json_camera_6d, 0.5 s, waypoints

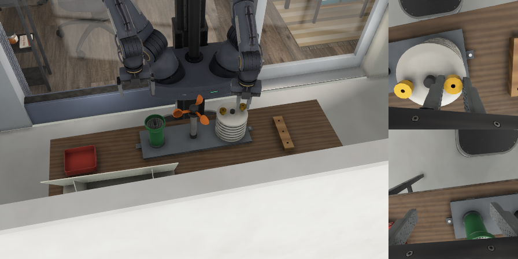R -223 -145 1532, -1 64 77, 99 -12 11, 110. L 192 -95 1532, -2 64 77, 100 6 -3, 27. Base. Camera 1262, 1 -64 -77
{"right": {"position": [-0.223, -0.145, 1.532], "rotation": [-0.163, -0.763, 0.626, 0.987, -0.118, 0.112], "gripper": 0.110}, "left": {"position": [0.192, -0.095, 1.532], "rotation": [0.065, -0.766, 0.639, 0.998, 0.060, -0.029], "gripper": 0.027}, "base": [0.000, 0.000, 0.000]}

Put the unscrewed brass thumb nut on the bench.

{"right": {"position": [-0.223, -0.145, 1.531], "rotation": [-0.163, -0.762, 0.627, 0.987, -0.118, 0.113], "gripper": 0.110}, "left": {"position": [0.194, -0.103, 1.521], "rotation": [0.134, -0.762, 0.633, 0.991, 0.113, -0.073], "gripper": 0.016}, "base": [0.000, 0.000, 0.000]}
